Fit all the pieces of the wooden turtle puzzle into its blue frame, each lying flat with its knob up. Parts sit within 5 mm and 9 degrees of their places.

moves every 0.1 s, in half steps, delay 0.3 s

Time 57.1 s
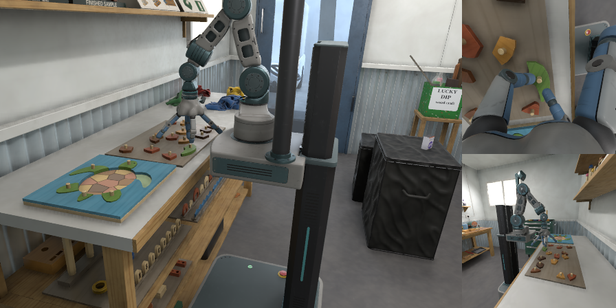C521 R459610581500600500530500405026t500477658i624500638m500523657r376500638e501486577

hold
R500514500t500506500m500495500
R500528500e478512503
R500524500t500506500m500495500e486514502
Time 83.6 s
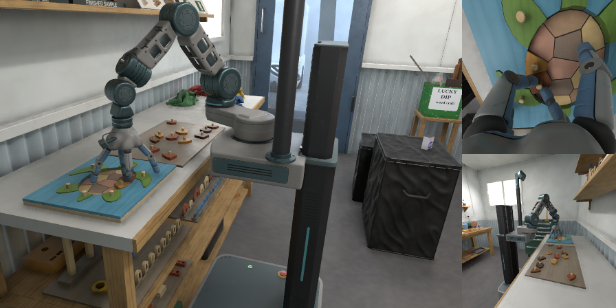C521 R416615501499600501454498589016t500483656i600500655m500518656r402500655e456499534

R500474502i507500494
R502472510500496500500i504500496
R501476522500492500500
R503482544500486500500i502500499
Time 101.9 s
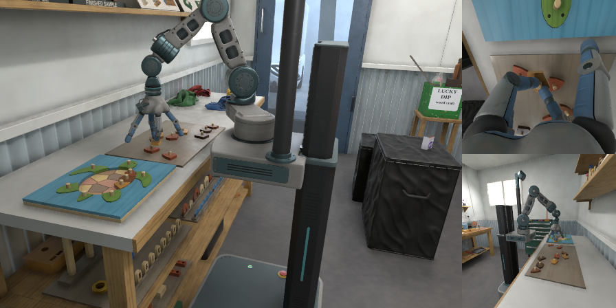C521 R427603559501600500448500586005t500488655i604500653m500512656r402500655e480489569

R458502417500430500500i498500501
R458500419500432500500t500521486i497500501
R460500423498436502500
R464502429498442502500
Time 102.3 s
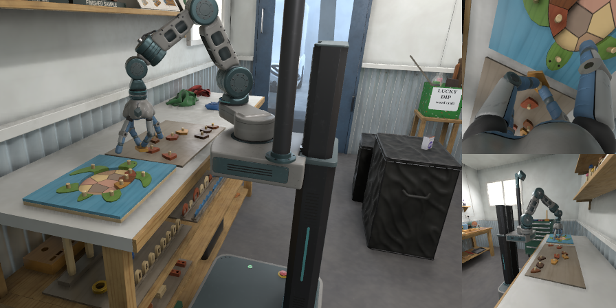C521 R416603538500600500410500543005t500488655i603500654m500512656r403500656e468492558

R472504445500454500500i497500501
R479508459500466500500
R487516474500478502500
R494522488500490502500
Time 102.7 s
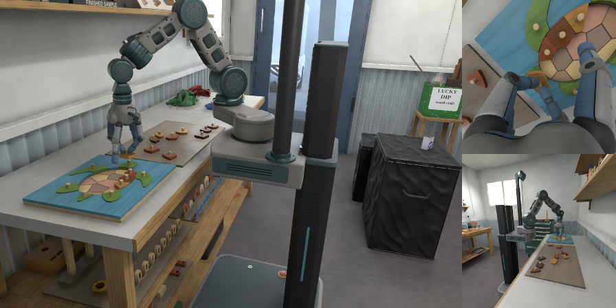C521 R409603525500600500400500504005t500488655i599500655m500512656r403500656e462494552

R498528496500496500500
R498530500
R498518500
R500506500
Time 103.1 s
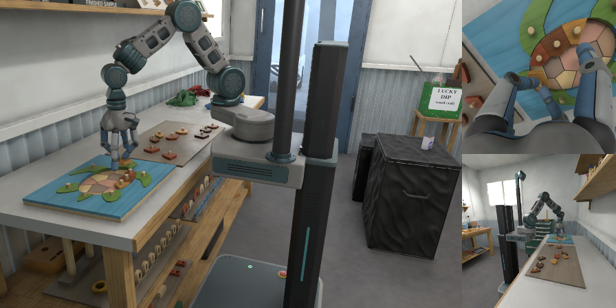C521 R407607520500600500400500490005t500488655i597500656m500512656r403500656e457497547

R502500500
hold
hold
R502502500498508500500e502504504
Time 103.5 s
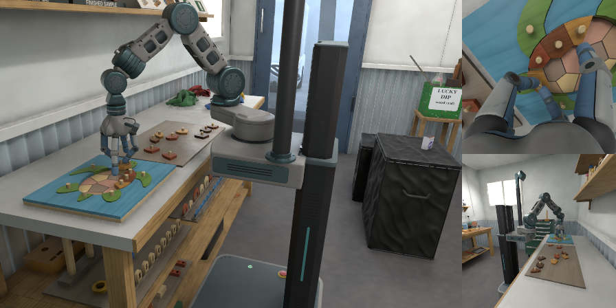C521 R407610520500600500401500490005t500488655i597500656m500512656r403500656e455499546

R502506500498512500500e504510506
R500506500500508500500
R500506500
R500508500
R502510502
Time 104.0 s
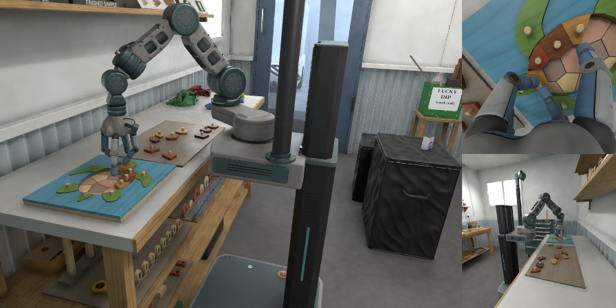C521 R407611520500600499400500495005t500488655i597500656m500512656r403500656e456499547

R502512502500502502500
R502512500
R502510500500502500500
R500506502m500466473
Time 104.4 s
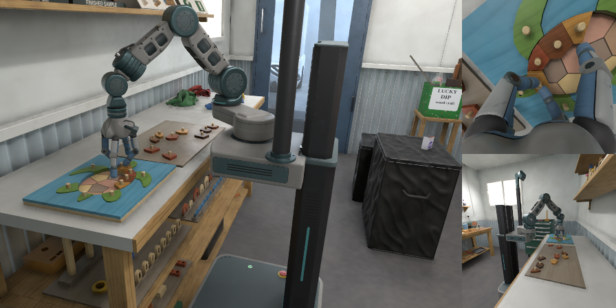C521 R407613520500600500400500496005t500488655i597500656m500512656r403500656e455500546

R500502502500502500500
hold
hold
Rt500517490m500473480
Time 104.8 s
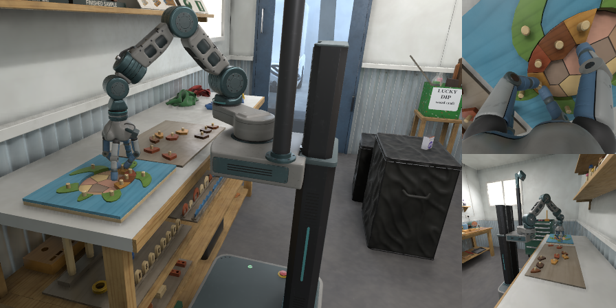C521 R407615520500600500400500497005t500488655i597500656m500512655r403500656e455501546

Rt500506497m500490495
Rt500499500m500501500
Rt500497500m500503500
R500502500t500495500m500505500
Rt500493501i512500494m500508501r487500493
Rt500493502i518500490m500508501r483500490
Ri515500491m500508502r482500489
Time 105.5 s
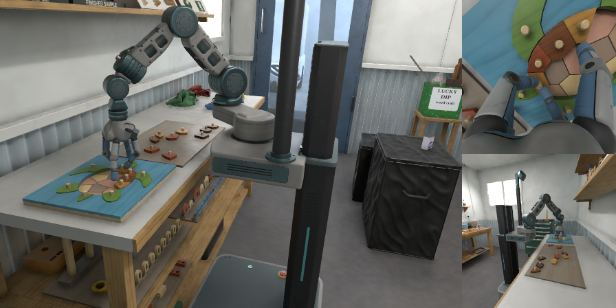C521 R408615520500600500400500498010t500485655i597500656m500514656r403500656e455501546

R500498500t500496502i516500489m500507502r486500490
R500488500i512500491r488500491
R502476502t500497501i510500492m500502501r491500493
R504470508500502500500t500499500m500499500
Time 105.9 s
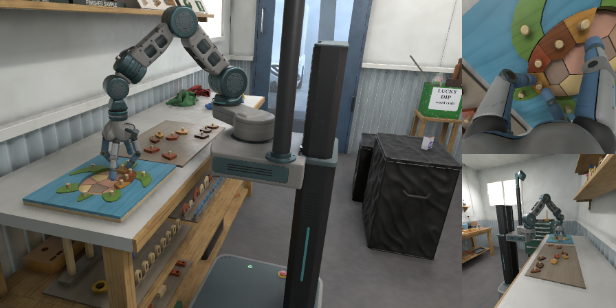C521 R407615520500600500400500498024t500479657i612500647m500522657r387500647e455501546

R509474518500504500500t500501500m500498500
R519480539500510500500r499500499
R530486559500514500500
R540490579500518498500
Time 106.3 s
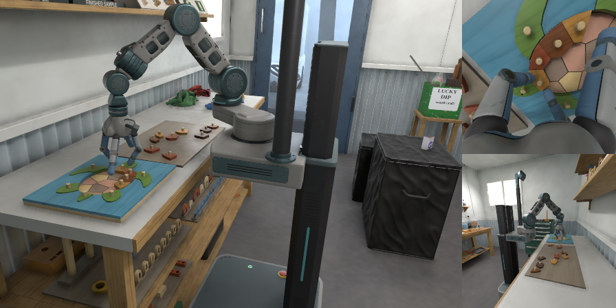C521 R408610521499600500400499499030t500476658i623500639m500525658r377500639e458498548

R546496589500522498500
R547498595500524500500
R549500595500524500500
R549500597500524500500
